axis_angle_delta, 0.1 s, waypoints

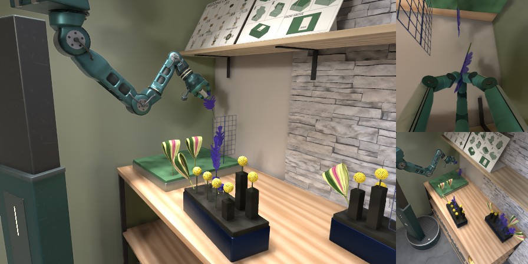R 621 -262 383, 78 -21 -59, 53 72 44, 1, tips 0 -12 153, 6 4 152, -7 4 151. Base. Camera -569 -897 489, 85 49 -21, 50 -86 1

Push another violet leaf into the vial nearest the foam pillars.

position: -2.3 -1.1 -0.2; rotation: 0.49 -0.70 -0.52 13.9; gripper: 0.0; thumb: 0.0 0.9 -0.4; index: -1.0 -0.6 -0.6; middle: 0.9 -0.5 -0.5
base: 0.0 0.0 0.0
